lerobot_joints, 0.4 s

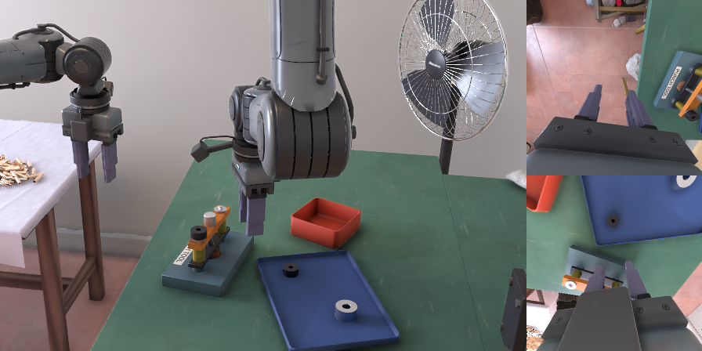R joints -19 10 -23 102 -7 -80 89, 270 -134 114, 0 1 -100, -84 -54 0, 40. L joints -15 6 -7 104 -68 -85 -104, 284 168 153, 0 0 -100, 0 -100 0, 44. Torso joints 699. Base. Camera -756 -457 702, 87 26 -42, 30 -95 3
{"right_j1.pos": -19.3, "right_j2.pos": 9.7, "right_j3.pos": -23.1, "right_j4.pos": 101.7, "right_j5.pos": -7.4, "right_j6.pos": -80.0, "right_j7.pos": 89.3, "right_grip.pos": 42, "left_j1.pos": -14.6, "left_j2.pos": 6.2, "left_j3.pos": -6.6, "left_j4.pos": 103.6, "left_j5.pos": -67.8, "left_j6.pos": -85.4, "left_j7.pos": -104.2, "left_grip.pos": 47, "t1.pos": 698.7, "forward.pos": 0.0, "left.pos": 0.0, "turn_left.pos": 0.0}

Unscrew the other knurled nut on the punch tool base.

{"right_j1.pos": -17.4, "right_j2.pos": 10.3, "right_j3.pos": -38.7, "right_j4.pos": 103.8, "right_j5.pos": 25.1, "right_j6.pos": -83.4, "right_j7.pos": 122.5, "right_grip.pos": 42, "left_j1.pos": -14.6, "left_j2.pos": 6.2, "left_j3.pos": -6.6, "left_j4.pos": 103.6, "left_j5.pos": -67.8, "left_j6.pos": -85.3, "left_j7.pos": -104.1, "left_grip.pos": 47, "t1.pos": 698.7, "forward.pos": 0.0, "left.pos": 0.0, "turn_left.pos": 0.0}
